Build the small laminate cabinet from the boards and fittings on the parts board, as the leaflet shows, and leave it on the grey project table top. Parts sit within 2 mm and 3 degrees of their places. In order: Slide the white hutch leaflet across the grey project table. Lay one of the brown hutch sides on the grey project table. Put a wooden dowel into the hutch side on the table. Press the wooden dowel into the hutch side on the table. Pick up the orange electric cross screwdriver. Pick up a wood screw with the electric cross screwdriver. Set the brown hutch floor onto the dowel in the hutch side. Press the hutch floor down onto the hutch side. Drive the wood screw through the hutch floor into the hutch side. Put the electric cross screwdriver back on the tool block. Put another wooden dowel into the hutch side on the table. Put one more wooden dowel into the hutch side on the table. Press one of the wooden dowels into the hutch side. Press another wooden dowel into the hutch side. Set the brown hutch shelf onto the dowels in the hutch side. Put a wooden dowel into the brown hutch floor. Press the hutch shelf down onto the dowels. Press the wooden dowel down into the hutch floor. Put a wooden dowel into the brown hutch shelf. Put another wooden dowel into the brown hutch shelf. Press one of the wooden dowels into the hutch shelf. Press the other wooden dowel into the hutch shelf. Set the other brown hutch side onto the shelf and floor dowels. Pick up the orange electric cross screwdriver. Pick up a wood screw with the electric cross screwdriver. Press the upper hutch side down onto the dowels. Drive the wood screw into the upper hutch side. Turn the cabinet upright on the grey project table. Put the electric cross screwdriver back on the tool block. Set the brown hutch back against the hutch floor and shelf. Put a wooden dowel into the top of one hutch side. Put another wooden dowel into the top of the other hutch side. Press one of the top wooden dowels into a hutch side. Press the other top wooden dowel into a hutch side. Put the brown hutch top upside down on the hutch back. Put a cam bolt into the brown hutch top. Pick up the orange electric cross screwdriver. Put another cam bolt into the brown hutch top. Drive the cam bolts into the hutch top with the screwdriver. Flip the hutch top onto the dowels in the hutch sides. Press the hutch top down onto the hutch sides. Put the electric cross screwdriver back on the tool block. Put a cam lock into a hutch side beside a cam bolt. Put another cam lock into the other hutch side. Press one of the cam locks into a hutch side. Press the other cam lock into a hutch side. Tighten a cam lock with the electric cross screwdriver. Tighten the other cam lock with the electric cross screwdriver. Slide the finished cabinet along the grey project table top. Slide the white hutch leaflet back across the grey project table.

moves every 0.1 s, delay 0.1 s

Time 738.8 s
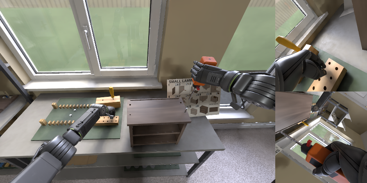C540 R563559352514519597401501514024t511512606i518554606m503544600r490544597l474566593e629554251 L456669381500600500469501405003t513468604i520453606m505452605r491467556l482468550e434602290 E498540

Lt500501500
hold
Li500499500
Lt500499500i499501500m500501500
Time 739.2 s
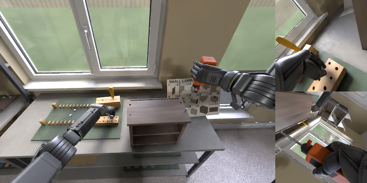C540 R563559352514519597401501514024t511512606i518554606m503544600r490544597l474566593e629554251 L456669381500600500469501405003t513469604i520454606m505452605r492466556l482467550e434602290 E498540

hold
Lt500499500
Lt500498500m500501500
Lt500499500
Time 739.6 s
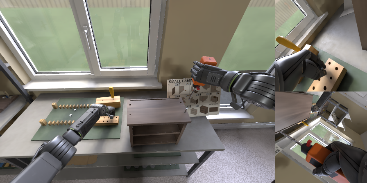C540 R563559352514519597401501514024t511512606i518554606m503544600r490544597l474566593e629554251 L456669381500600500469501405002t513468604i519454606m505453605r492466556l482467550e434602290 E498540

hold
Lt500498500i499500500
Lt499498500i500499500
Lt499497499i500499500
hold
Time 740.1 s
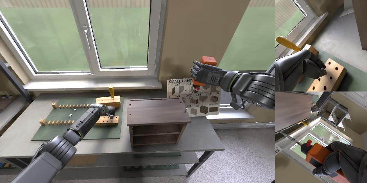C540 R563559352514519597401501514024t511512606i518554606m503544600r490544597l474566593e629554251 L456669381500600500469501405002t512468605i518453606m505453605r492466556l482467550e434602290 E498540

Lt499499500i499501500
hold
hold
hold
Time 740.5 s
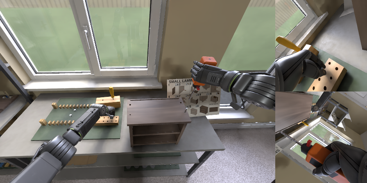C540 R563559352514519597401501514024t511512606i518554606m503544600r490544597l474566593e629554251 L456669381500600500469501405002t511468605i518453606m505453606r492466556l482467550e434602290 E498540

L499499499
L498498501
L497498502
L497497502t500501500i500499500m500502500
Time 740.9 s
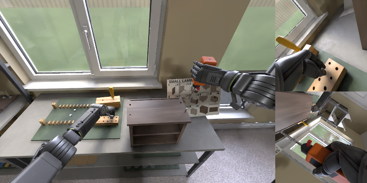C540 R563559352514519597401501514024t511512606i518554606m503544600r490544597l474566593e629554251 L456669382500600500469501405002t511468605i518453606m505453606r492466556l482467550e434602290 E498540

L497493501
L498488499
R498498498 L498484498i500501500
L499481498i500502500m500499500
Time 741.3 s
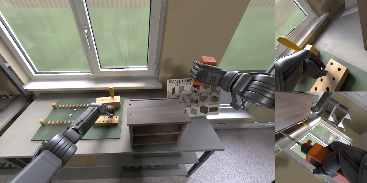C540 R563559352514519597401501514024t511512606i518554606m503544600r490544597l474566593e629554251 L455667383500600500469500405003t511469605i518452606m505455606r492466556l482467550e434601291 E498540

L499476498t500499500
L500473499i499500500
L499475498i500499500
L500481498t500501500
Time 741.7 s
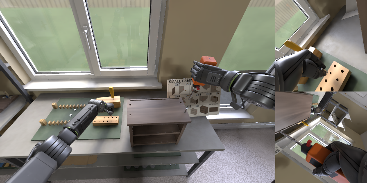C540 R563559352514519597401501514024t511512606i518554606m503544600r490544597l474566593e629554251 L455660383500600501469501405003t511469605i518453606m505454606r492466556l482467550e429601290 E498540

L499488498i500499500
L499493499t500500499i500501500
L499496499
Lt500498500
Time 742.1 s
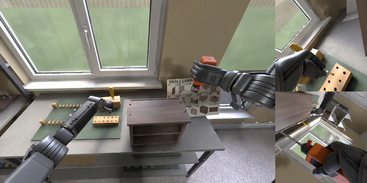C540 R563559352514519597401501514024t511512606i518554606m503544600r490544597l474566593e629554251 L456656382500600500469501405004t511469605i518452606m505454606r492466556l482467550e427600289 E498540

Lt500498500i500499500
hold
hold
L500503499t502505500i502497499m500496500
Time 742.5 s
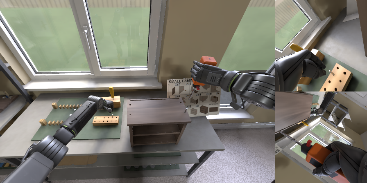C540 R563559352514519597401501514024t511512606i518554606m503544600r490544597l474566593e629554251 L455655383500600500469501405002t511467605i518452606m505454606r492466556l482467550e427600289 E498540

L500506499t502510500i502492499m500490500
L500509500t501510500m500490500
L500510500i501494500
L500510500
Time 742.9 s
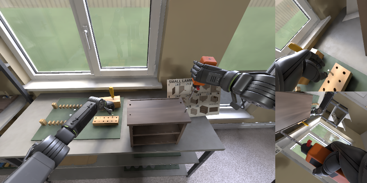C540 R563559352514519597401501514024t511512606i518554606m503544600r490544597l474566593e629554251 L456657383500600500469500405019t513476605i520445605m505445606r492466556l482467550e428600290 E498540

L500510499500500501500
hold
L500503499
hold
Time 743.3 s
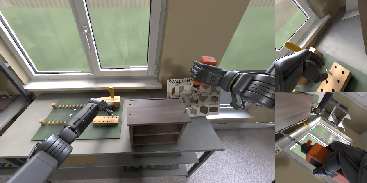C540 R563559352514519597401501514024t511512606i518554606m503544600r490544597l474566593e629554251 L456661383500600500469500405022t513478605i520443605m505443606r492466556l482467550e430600290 E498540

hold
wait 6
L499504498500501499500
L499509498
L499512498
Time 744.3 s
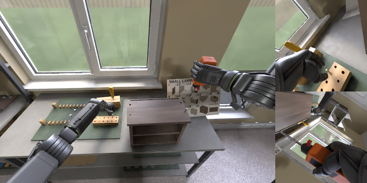C540 R563559352514519597401501514024t511512606i518554606m503544600r490544597l474566593e629554251 L456661383500600500469500405022t513478605i520443605m505443606r492466556l482467550e431600290 E498540

L499512498
L500511498
L500510498
L499510498
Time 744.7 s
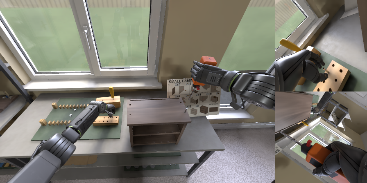C540 R563559352514519597401501514024t511512606i518554606m503544600r490544597l474566593e629554251 L456665383500600500468500405022t513478605i520443605m505443606r492466556l482467550e433600291 E498540

L499509498
L499506498
hold
L499500499500500500500
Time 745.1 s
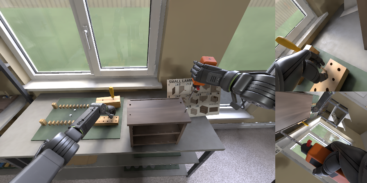C540 R563559352514519597401501514024t511512606i518554606m503544600r490544597l474566593e629554251 L456669383500600500468500405022t513478605i520443605m505443606r492466556l482467550e436600292 E498540

hold
hold
L500498498
hold
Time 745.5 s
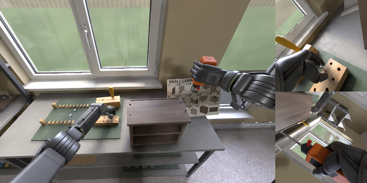C540 R563559352514519597401501514024t511512606i518554606m503544600r490544597l474566593e629554251 L456669383500600500468500405022t513478605i520443605m505443606r492466556l482467550e437599292 E498540

hold
hold
Lt500494500i500505500m500506500
hold
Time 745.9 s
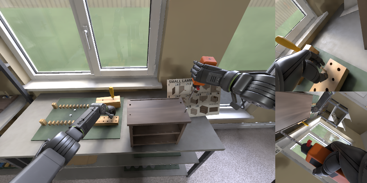C540 R563559352514519597401501514024t511512606i518554606m503544600r490544597l474566593e629554251 L456669383500600500468500405021t513478605i520444605m505443606r492466556l482467550e437600292 E498540

Lt500494500i500506500m500506500
Lt500495500i500506500m500505500
Lt500496499i499502499m500503499l500500499
Lt500495498i499503499m500503498r500500498l500500498
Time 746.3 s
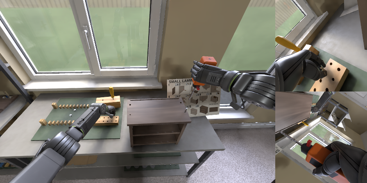C540 R563559352514519597401501514024t511512606i518554606m503544600r490544597l474566593e629554251 L456669383500600500468500405006t513470605i520451606m505451606r492466556l482467550e437600292 E498540

Lt500498499m500502499r499500500l501500500
Lt500497500i500503500m500502500r499499499l500500499
Lt500498500r500499498l500500498
hold
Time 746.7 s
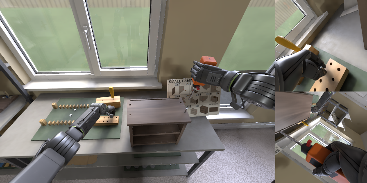C540 R563559352514519597401501514024t511512606i518554606m503544600r490544597l474566593e629554251 L456669383500600500468500405001t513467604i519453605m505453605r491466554l482467549e437600292 E498540

Lt500498499m500501499r500500498
L499499498r500500498l500500499
Lt500500501m500501500
Lt500499500
Lt500499500
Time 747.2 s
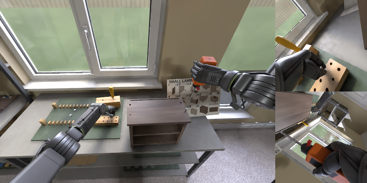C540 R563559352514519597401501514024t511512606i518554606m503544600r490544597l474566593e629554251 L456669383500600500468500405000t513467604i520454605m505454604r492466551l482467547e437600292 E498540

Lt500499500
hold
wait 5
L499498497
L498497497
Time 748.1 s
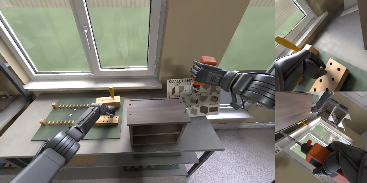C540 R563559352514519597401501514024t511512606i518554606m503544600r490544597l474566593e629554251 L456669383500600500468500405000t512467605i520454605m505454605r492466551l482467547e437600292 E498540

L498495496
L498493497
L498490497
L499488497
